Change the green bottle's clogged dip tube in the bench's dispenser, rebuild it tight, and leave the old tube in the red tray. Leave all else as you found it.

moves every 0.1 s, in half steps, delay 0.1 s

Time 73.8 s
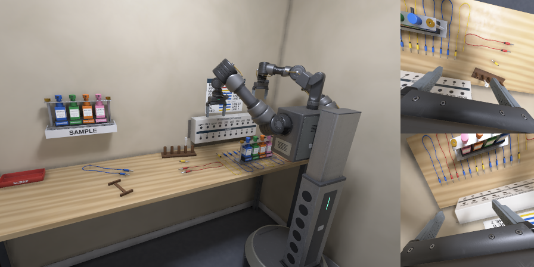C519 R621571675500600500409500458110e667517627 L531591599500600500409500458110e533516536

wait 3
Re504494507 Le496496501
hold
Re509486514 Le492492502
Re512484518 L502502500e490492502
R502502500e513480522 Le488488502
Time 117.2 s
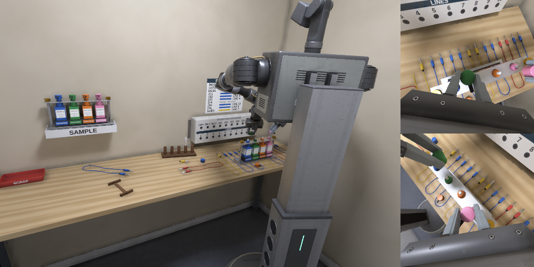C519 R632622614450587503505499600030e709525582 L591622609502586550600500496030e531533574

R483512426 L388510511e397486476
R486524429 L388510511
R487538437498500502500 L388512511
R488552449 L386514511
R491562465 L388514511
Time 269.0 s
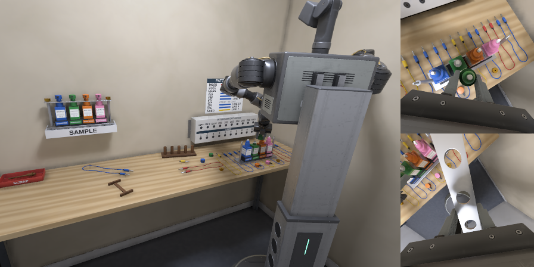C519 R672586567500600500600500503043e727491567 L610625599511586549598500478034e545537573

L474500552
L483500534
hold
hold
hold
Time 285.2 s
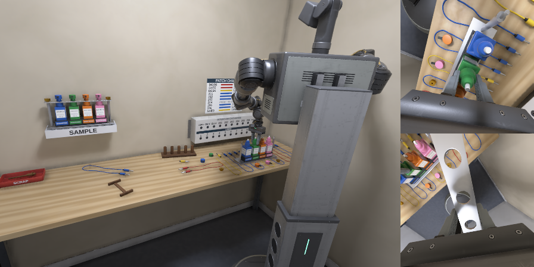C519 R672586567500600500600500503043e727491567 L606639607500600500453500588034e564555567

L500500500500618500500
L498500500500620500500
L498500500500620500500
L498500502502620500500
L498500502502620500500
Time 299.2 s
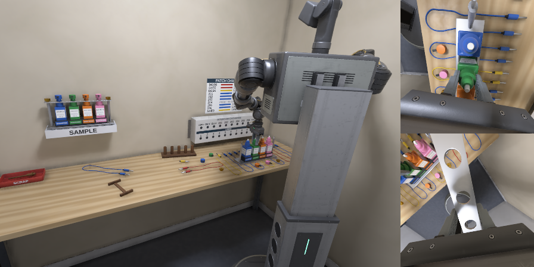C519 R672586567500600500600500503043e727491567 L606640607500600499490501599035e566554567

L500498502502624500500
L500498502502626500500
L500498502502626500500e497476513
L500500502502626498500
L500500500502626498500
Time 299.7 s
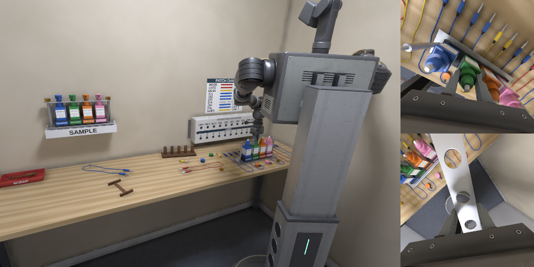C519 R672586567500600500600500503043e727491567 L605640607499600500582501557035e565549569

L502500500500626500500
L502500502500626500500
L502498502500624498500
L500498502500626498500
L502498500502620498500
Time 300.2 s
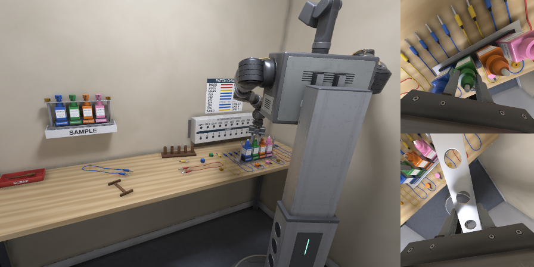C519 R672586567500600500600500503043e727491567 L605640607499600500590500456035e566544571

L502500500502612498500
L502500500500602498500
L500500500500592498500
L502498500500582500500
L500500500500574500500
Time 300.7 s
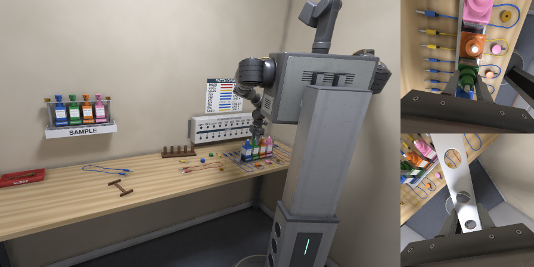C519 R672586567500600500600500503043e727491567 L606640607500600500524500403036e567538573

L500500500500564500500
L498498500502554500500
L498498500502544500500
L498498502500534500500
L498500502500522500500
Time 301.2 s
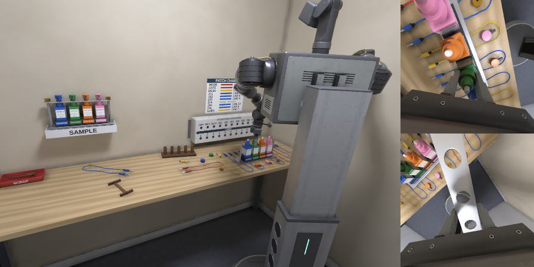C519 R672586567500600500600500503043e727491567 L606640607501600500479500402035e568536573

hold
hold
L498500502502502502500
hold
hold
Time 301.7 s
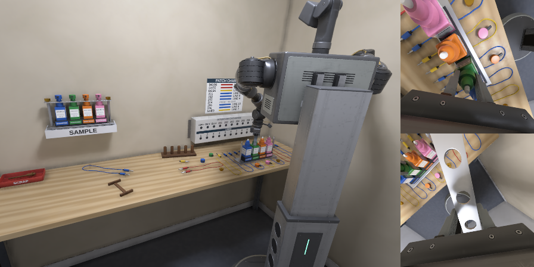C519 R672586567500600500600500503043e727491567 L606641607500600500473500404035e568535573

L498500502502522500500
L498500502502542500500
L500500502502548500500
L502500502502544500500
L502500502500538500500
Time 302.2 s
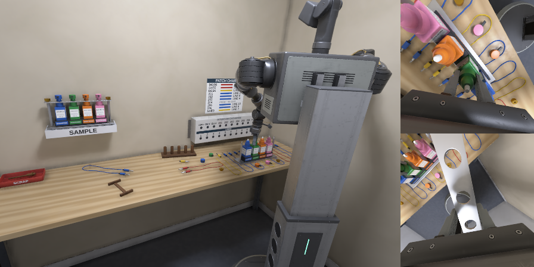C519 R672586567500600500600500503043e727491567 L605641607500600500453500412035e569534573

L502500502500528500500
L502498502500518500500
hold
hold
L500498502502504500511
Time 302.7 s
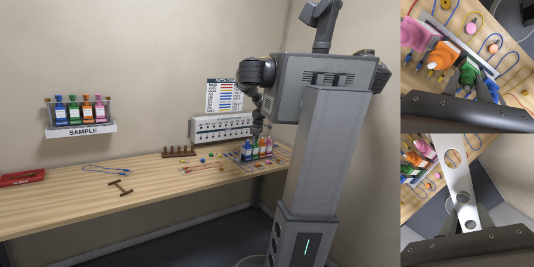C519 R672586567500600500600500503043e727491567 L605641607500600500440500420035e569533574

hold
hold
hold
R496500501500498500500 L500496498
R484508509500486500500 L500472498
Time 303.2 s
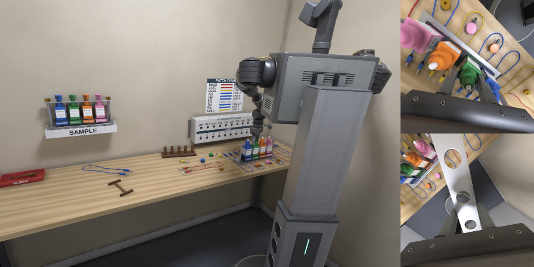C519 R672586567500600500600500503043e727491567 L606640607500600501439500421046e569532574

R470518521500472500500 L500444500500498498500
R457528529500460500500 L498422500498492498497
R450532535500454500500 L491420494497484496500
R446534538500450500500 L465440470494466493500
R446536538502448500500 L436468446494450489500
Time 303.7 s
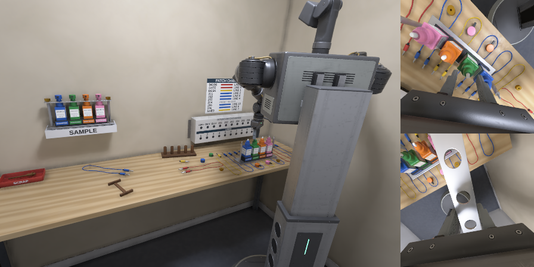C519 R664592574500600499595500532043e716497573 L605625606502600500445501417043e559520577

R444538538502448500500 L417490431493442485500
R443536538500448502500e439522521 L409500427493442485500
R443536538500450502500 L410504429495444485500
R446536538500450502500 L414504430497446484500
R448538537502448500500 L416504429499446486500
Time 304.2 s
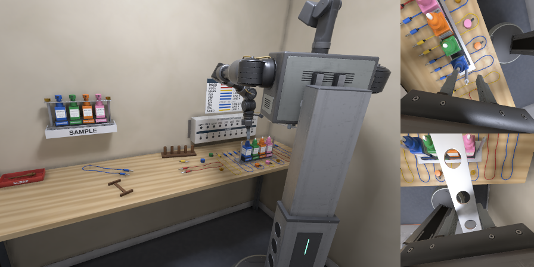C519 R650601583500600500572500569043e701503578 L585623590514599499489501401043e522522571

R449536539502448500500 L415502432499446486500
R446536538502448500500 L413502432501444485500e371516426
R444536538500450500500 L411504433503444485500e377512417
R444536538500450500500 L413504432505446487500
R448536537500448502500 L413508434505446487500
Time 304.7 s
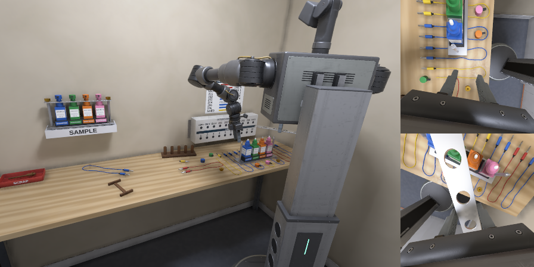C519 R637611593501600500535500594043e685509580 L563624573524596510536501407043e491526552

R448536537500448502500 L418524439507440486500
R448536537500450502500 L426544448509434486500
R447536539502450500500 L446570464512432487500
R447536539502448500500 L463594481514434489500
R447538539502448500500e427546484 L481608496514440491500e508590460
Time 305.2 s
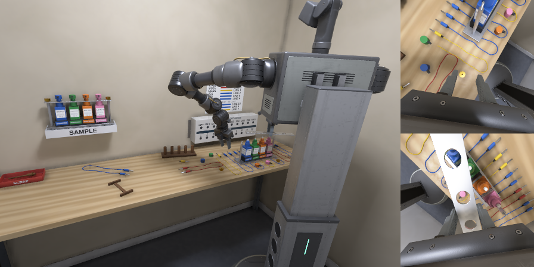C519 R623620602500600500492500600043e666516578 L546634561524592532579500439043e475539527

R451538539500450500500e432558477 L490610502513444493500
R456534534500456500500e432558475 L499598504513452495500
R463526528500462502500e440548476 L501582504512460498500
R477514517502476502500 L500550502508476498500
hold
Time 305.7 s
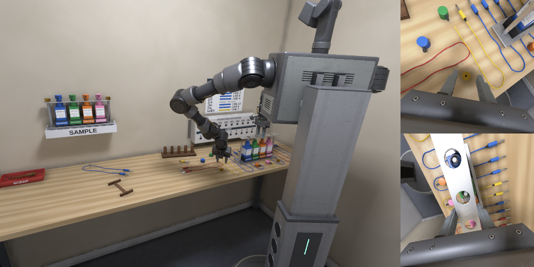C519 R612629610500600499455500589043e651528573 L543658561511587548597501477043e482558523

hold
R502500500
L504500501
hold
R500498498
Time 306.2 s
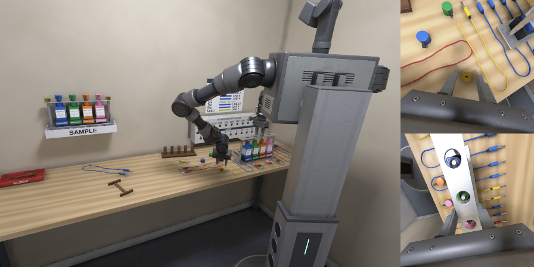C519 R612629611500600500453499589043e651528573 L544659561510587549598501479043e482559523

hold
hold
hold
hold
hold
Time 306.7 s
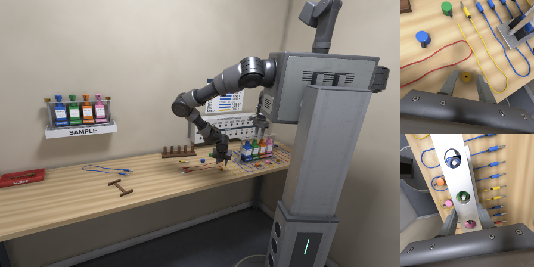C519 R612629610500600500454499589043e651528573 L544659561510587549598501478043e482559523

R504508501
R508520500498500498500
R508528500
R502528502500500500500e490534490
R500528500
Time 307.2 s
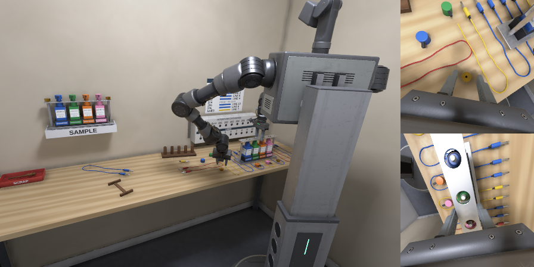C519 R613634611500600499454501589043e649533571 L544659561510587549598501478043e482559523

R500526498
R500516500
hold
hold
hold
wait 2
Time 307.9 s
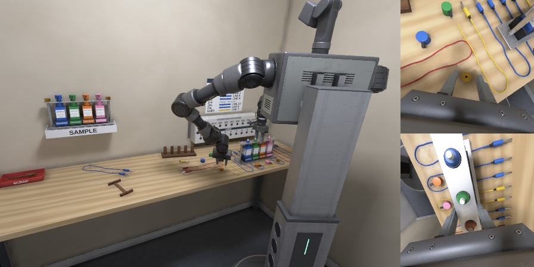C519 R613637611500600500454500589043e648536570 L544659561510587549598501478043e482559523

hold
hold
R500498500500500500519
hold
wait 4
R502484500500500500482
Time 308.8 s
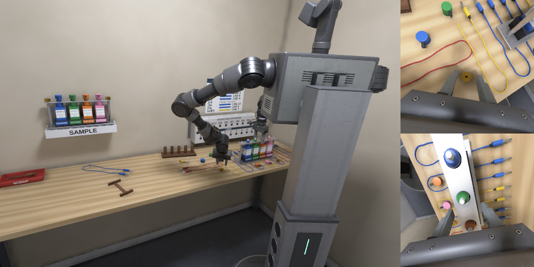C519 R613637611500600500454500589062e648536570 L544659561510587549598501478043e482559523

R502454500
R518434496497506505500
R543434489494514511500
R576450484491520518500
R598466482492520520500
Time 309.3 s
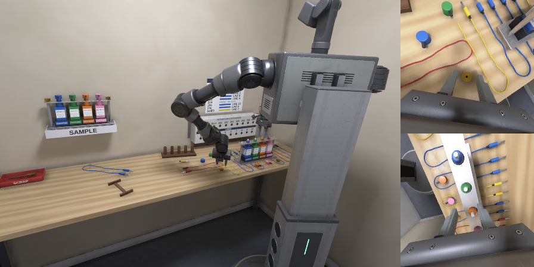C519 R620625609494600497460500592044e667525578 L543659561511587549598500478043e482559523

R612480479492520520500
R614486477492522520500
R605502476493524524500
R596528478493526526500
R574562485493526526500 L500500500
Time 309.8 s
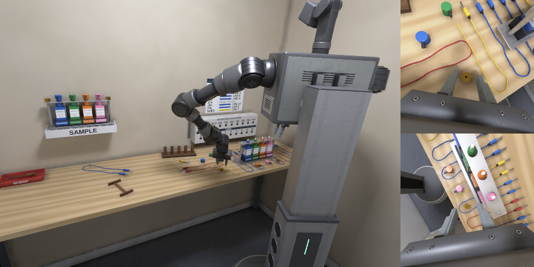C519 R646624604474596495479500598044e707526576 L544659561510587549598501478043e482559523

R542592494495524526500
R514610499497522523500
R500618500498522521500
R494610501500520520500
R494602501502518518500
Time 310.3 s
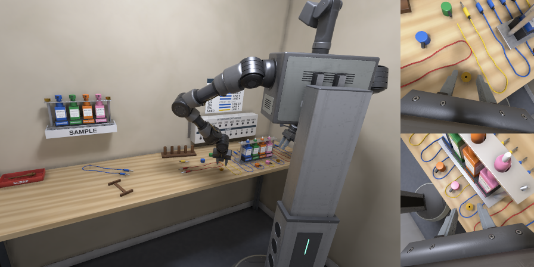C519 R651649604455590498498501600044e715548568 L544659561510587549598501478043e482559523

R496574501503514514500
R498538500
hold
hold
hold
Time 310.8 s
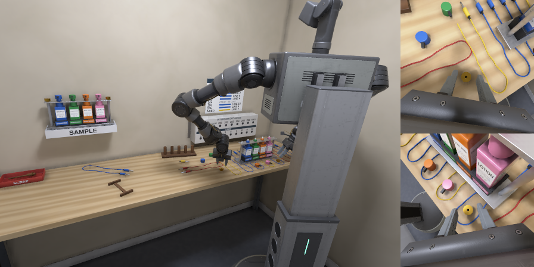C519 R651659604450587502504500600044e714556564 L544659561510587549598501478043e482559523

hold
R500500500
R498500500
hold
hold
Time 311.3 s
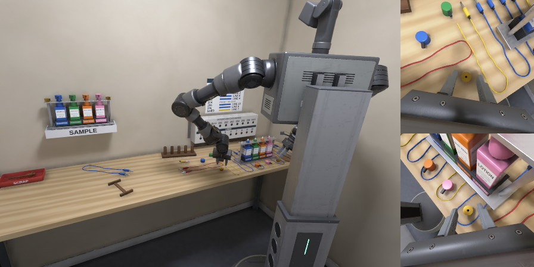C519 R650659604450587502504500600044e713556564 L544659561510587549598501478043e482559523

hold
R499526496 L502524500
R497550496 L504548501
R497558496 L504556501
R500544500 L500546502
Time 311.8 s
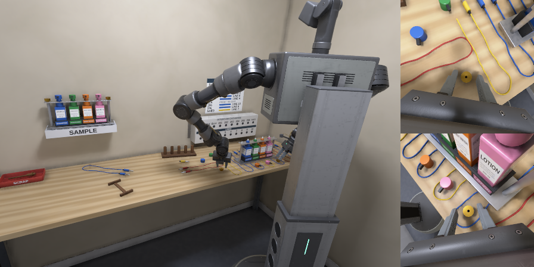C519 R650666603450587502504500600044e708561563 L544666561510587549598501478043e485564524

R500526500 L498526498
L500510498
hold
hold
hold
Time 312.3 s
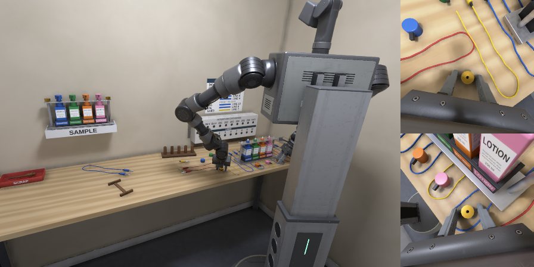C519 R650669603450587502504500600044e706564562 L544669561510587549598500478043e487565524

R500500502500500500460 L502502500500502500460
R500500500500500500460 L502502500500502500460
R500500500500500500460 L502502500500500500460
R500500500500500500464 L498502500500500500463
hold
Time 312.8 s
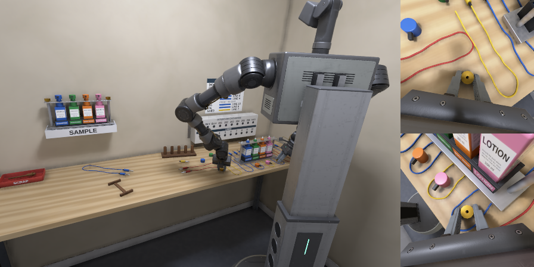C519 R650669603450587502504500600027e706564562 L545669561511586549598500478027e487565524

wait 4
R500500500
hold
hold
R500468500 L505474505
R500434500 L515448513
R500402502 L536426527
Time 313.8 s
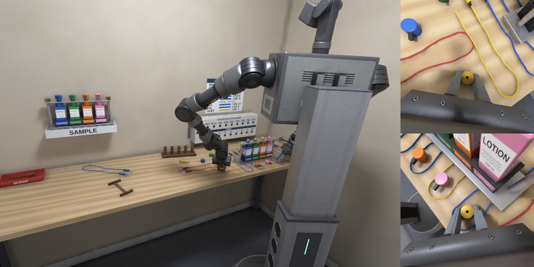C519 R650666604450587502504500600026e711559564 L545667562511586549597500478027e485563524

R500390498 L555422538
R502382500 L567420546
R500380502 L569422549
R503386516 L567424548e540476567
R505396536498500500500 L567424548
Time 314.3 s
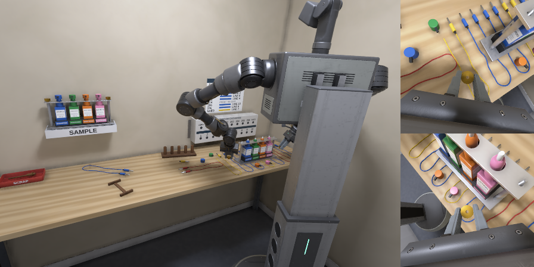C519 R650638604450587502504500600026e724542566 L559648572511586549597500478027e489557536

R510424567 L567424548
R515460593 L565424548
R517486603 L561426547
R517500594 L554436542500498502500
R510502559 L536460525
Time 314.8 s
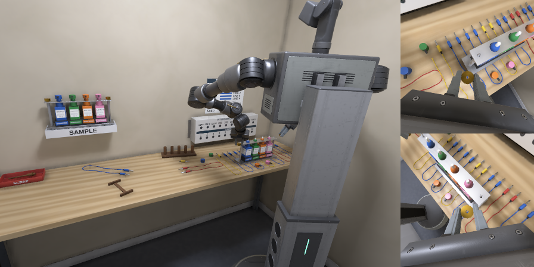C519 R653625623450586501504501600026e713534573 L574629583512586549597500477027e505551554

hold
R500498500
L499498496
hold
hold
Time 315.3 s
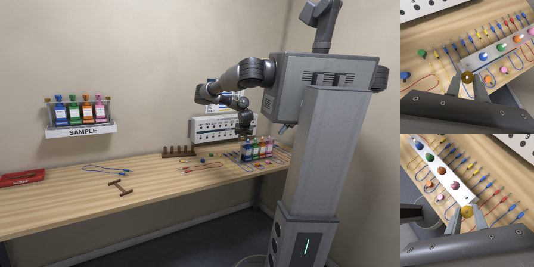C519 R654625628450587502504500600026e710535574 L578625585511586550598500478027e508549557

hold
R502500500
R502500498 L500502500
R502500498
hold
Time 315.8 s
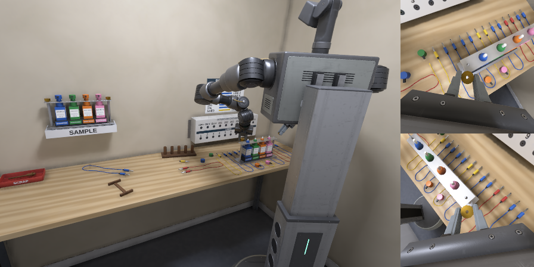C519 R654626628450587502504500600026e710535574 L578626586511586549598500478027e508550557

hold
hold
hold
hold
hold
hold
